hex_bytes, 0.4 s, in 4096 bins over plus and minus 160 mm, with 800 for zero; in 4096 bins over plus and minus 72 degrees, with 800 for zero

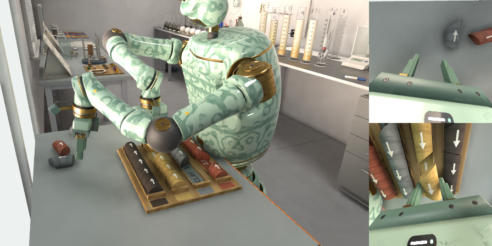R -107 448 928, 0 100 1, -85 0 -53, 41. L -315 445 822, -18 98 -4, -17 1 99, 56. Base. Camera 526, 1 39 92, 100 -2 0

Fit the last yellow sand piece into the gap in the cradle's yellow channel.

8E17D98528018048CFB3478987F7F283382470B7E3800800800
